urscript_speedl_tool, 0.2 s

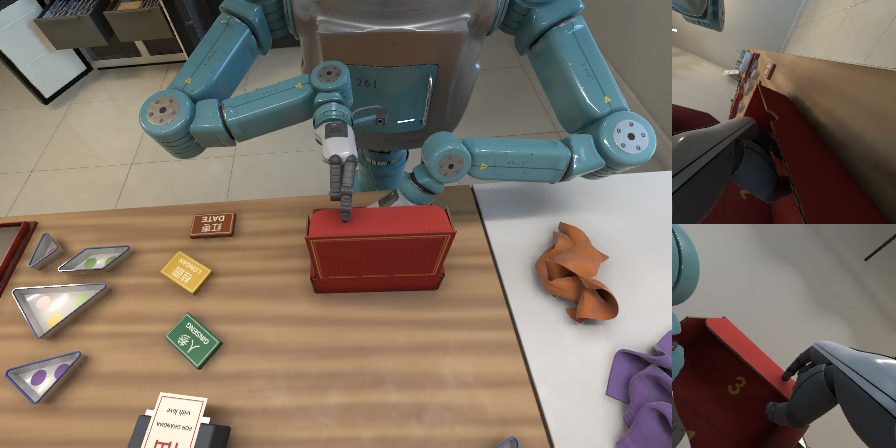R -16 439 302, 1 70 -71, 1 -71 -70, 21, tips 15 25 124, 15 79 124, 7 43 73. L 48 617 329, 3 93 -36, 100 0 8, 8, tips 14 -31 123, 15 -64 124, 7 -43 73. Base. Camera 633, -6 84 53, 100 7 0

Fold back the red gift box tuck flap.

speedl(in_tool([0.000, -0.020, 0.088, 0.00, 0.00, 0.00]), a=5) # right
rq_move(205) # right
set_thumb([0.000, 0.000, 0.000]) # right
set_index([-0.003, -0.018, 0.001]) # right
set_middle([0.000, 0.000, 0.000]) # right
speedl(in_tool([0.000, 0.000, 0.000, 0.00, 0.00, 0.00]), a=5) # left
rq_move(222) # left
set_thumb([0.000, 0.000, 0.000]) # left
set_index([0.000, 0.000, 0.000]) # left
set_middle([0.000, 0.000, 0.000]) # left
set_base([0.000, 0.000, 0.00])
